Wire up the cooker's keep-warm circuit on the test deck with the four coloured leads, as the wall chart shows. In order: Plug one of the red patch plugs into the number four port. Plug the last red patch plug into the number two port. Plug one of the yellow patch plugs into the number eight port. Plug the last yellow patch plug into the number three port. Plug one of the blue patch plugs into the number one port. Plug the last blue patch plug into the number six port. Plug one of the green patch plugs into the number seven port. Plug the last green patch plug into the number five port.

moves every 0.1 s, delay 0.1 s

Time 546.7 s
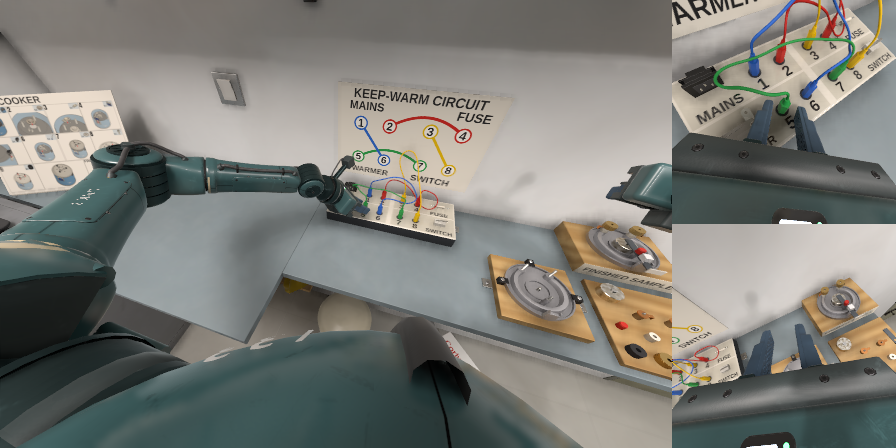C546 R620561324543559569585500447030e634524221 L518611374565567535547501412029e416550322 E518547

L472471485
L468467480
L465463475
L467465470
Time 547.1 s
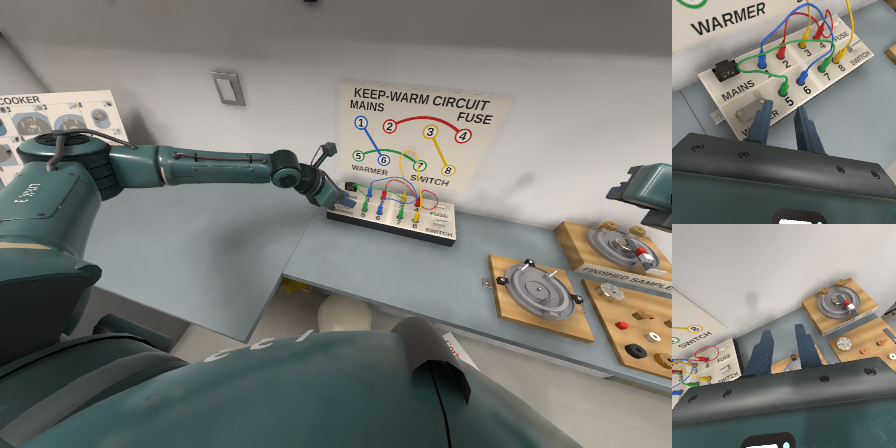C546 R620561324543559569585500447030e634524221 L505598366565567535547501412029e400543314 E518547

L472471469
L481480475499500500500
L489487482
L495494491
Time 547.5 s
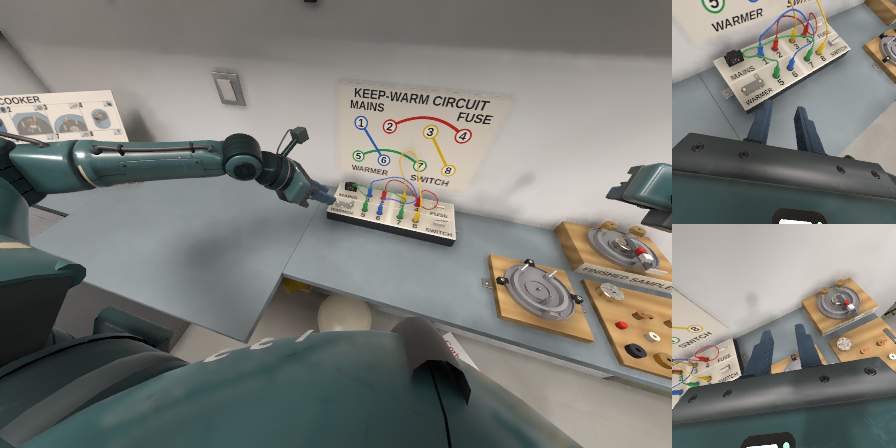C546 R620561324543559569585500447030e634524221 L494586354565567535547501412029e390540304 E518547

hold
hold
L512500507500496500494
L524501513500491500500
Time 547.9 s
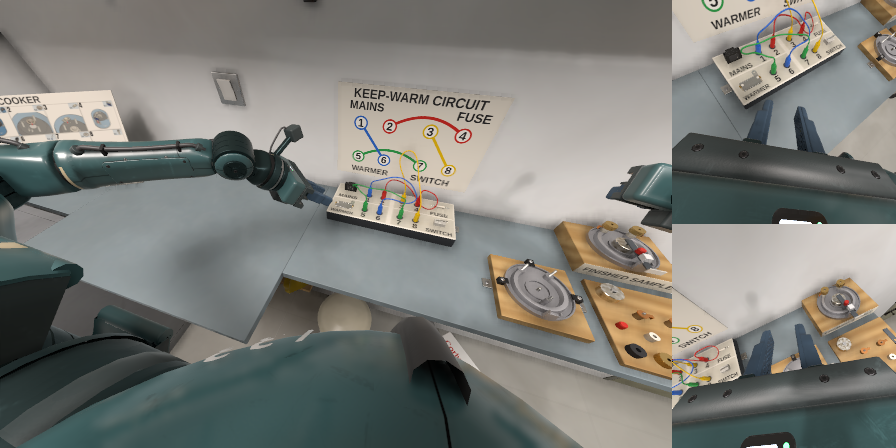C546 R620561324543559569585500447030e634524221 L494585353565567536548500412029e391540305 E518547

L534506519500488500500e533503530
L539511525501486500500e542506533
L540515527501485500500
L538519527501485500500
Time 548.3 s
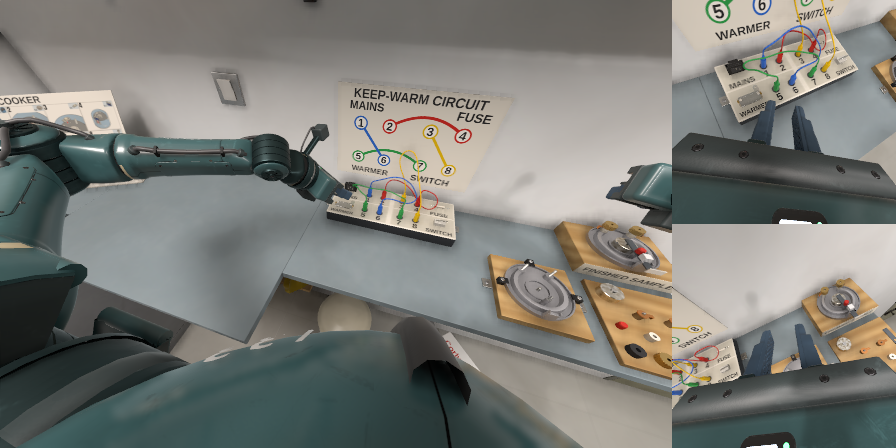C546 R620561324543559569585500447030e634524221 L510589362557567547564501423023e409543319 E518547

L536522527501486500500
L534525527500487499500
L530526526500488499500
L524525524501491500500e540514507
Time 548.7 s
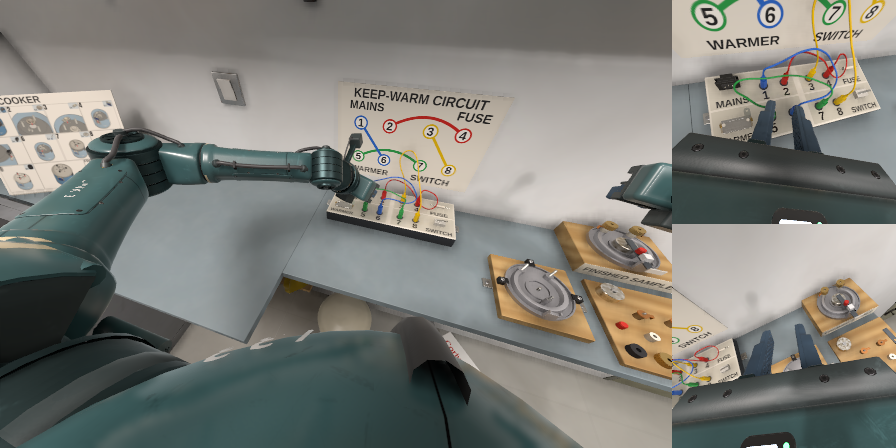C546 R620561324543559569585500447030e634524221 L525599375546567558578500438023e429552327 E518547

L517519519501495500500
L510513513
L504507506
hold
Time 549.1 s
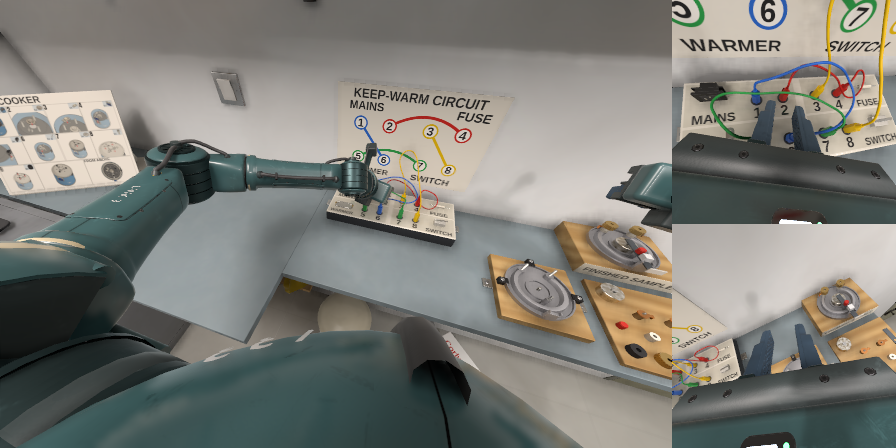C546 R620561324543559569585500447030e634524221 L532606382542567561582500443023e438555328 E518547

hold
L504508507
L509516514499500501500
L510516514
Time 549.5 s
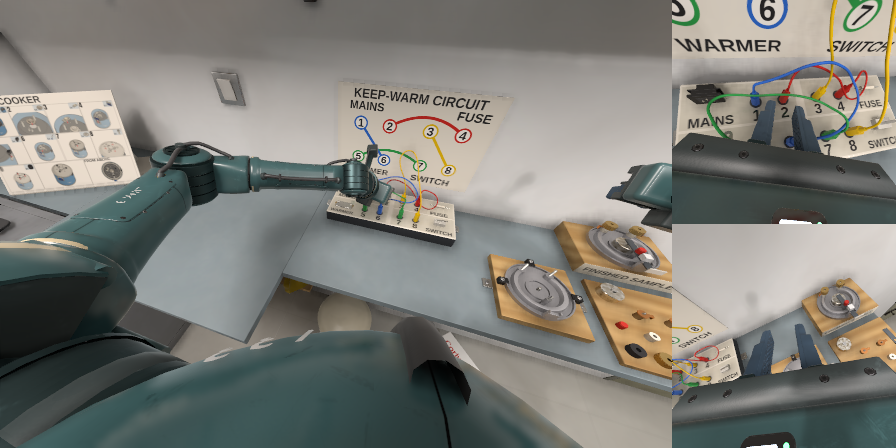C546 R620561324543559569585500447030e634524221 L533609384542567561582500443023e441556328 E518547

L508512511
L505509507
L503506504
L502503502
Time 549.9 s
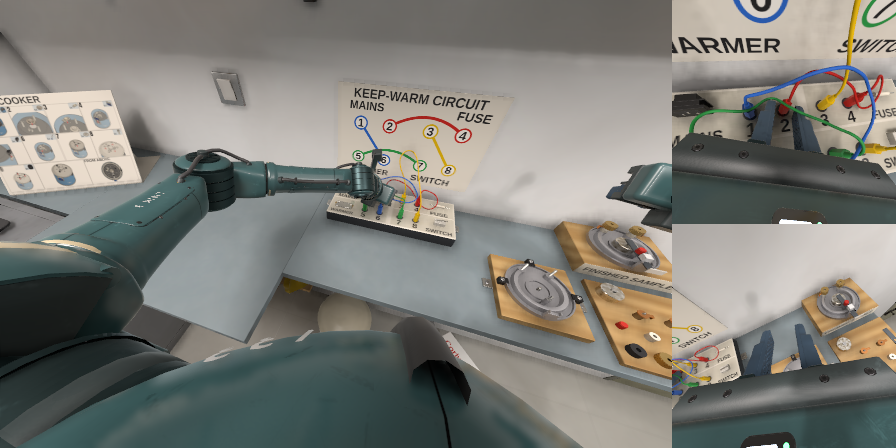C546 R620561324543559569585500447030e634524221 L536614388542567561582500443023e446558328 E518547

L501501501
hold
hold
L500500500500500500490
L500500500500500500490
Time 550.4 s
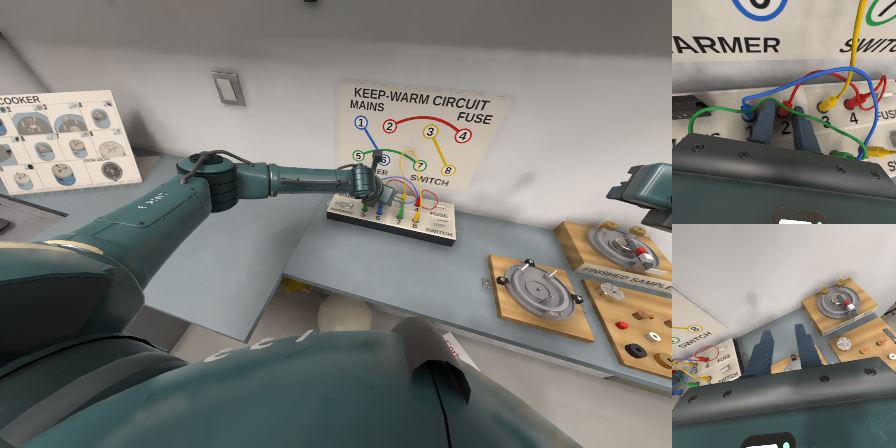C546 R620561324543559569585500447030e634524221 L537614389542567561582500443023e446558328 E518547

L500500500500500500491
L500500501500500500486
hold
hold
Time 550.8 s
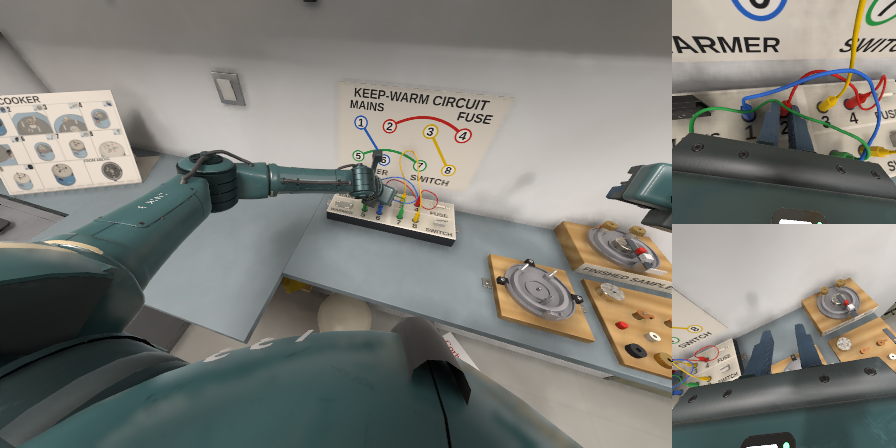C546 R620561324543559569585500447030e634524221 L537614389542567561582500443012e446558328 E518547

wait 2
L500505501500500500500
L500511501499500500500
L500516501498500501500
L500520501
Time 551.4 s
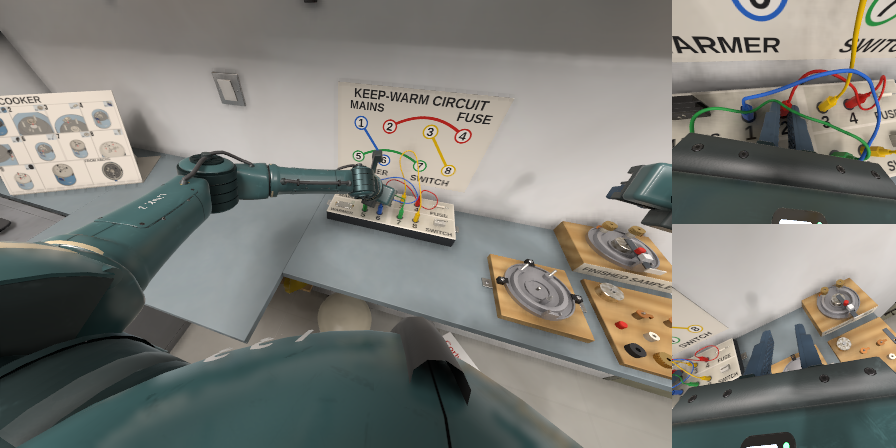C546 R620560324543559569585500447030e634524222 L537614390543567561582500443012e446559328 E518547

L499521500
L499518500
L499511500497500502500
L499504500498500501500e500496501
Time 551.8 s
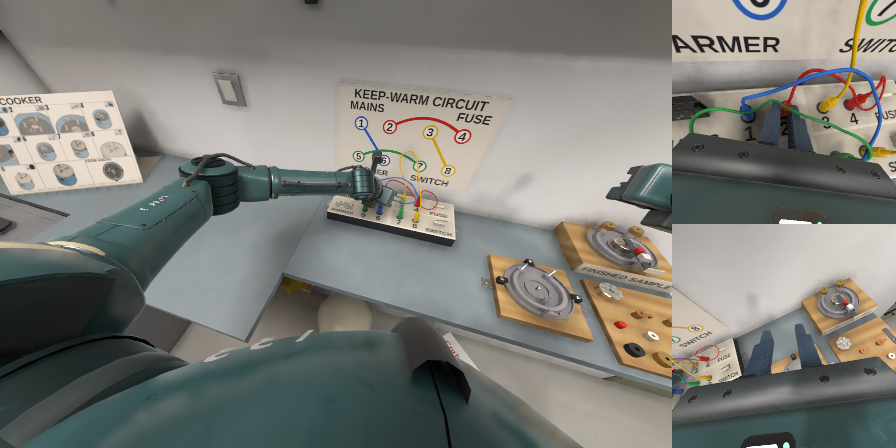C546 R620560324543559569585500447030e634524222 L537615390543566561582500443011e446560328 E518547

L499501500499500501500
L499499500
hold
hold
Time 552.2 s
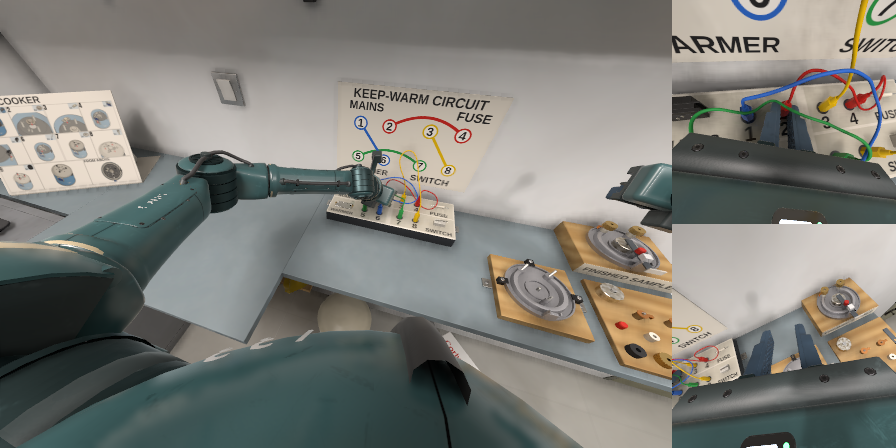C546 R620561324543559569585500447030e634524221 L537615389543567561582500442011e446558328 E518547

L499500499500500500519
L498499498
L494491492
L490483485
L485476479
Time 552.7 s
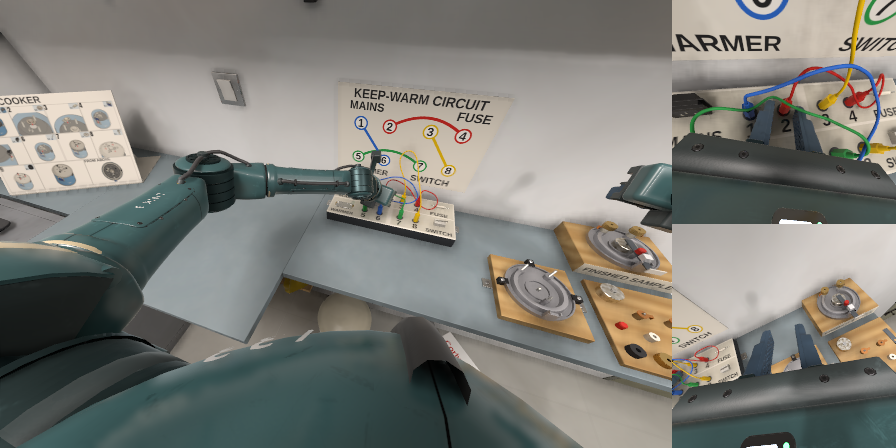C546 R620561324543559569585500447030e634524221 L535612386543567561582500442030e441557328 E518547

L481471475
L476471472e468483498
L470472471
L464475472
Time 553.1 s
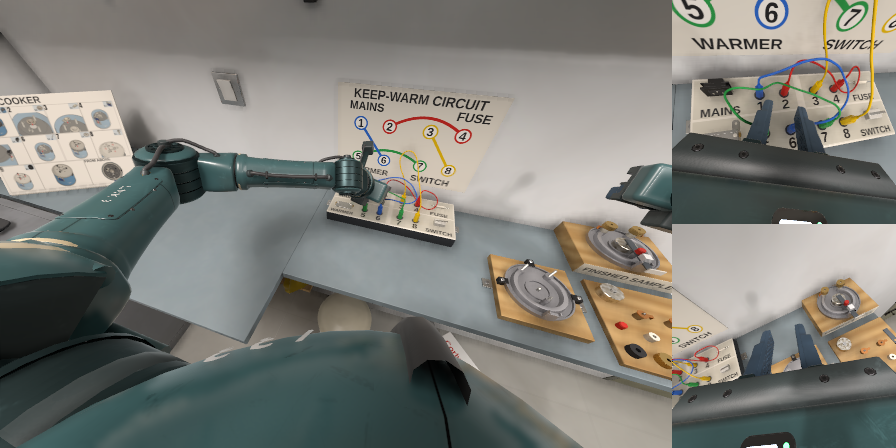C546 R620561324543559569585500447030e634524221 L526600375543567561582500442030e427551326 E518547

L461479474
L458482475
L457483476
L458486478e460487477
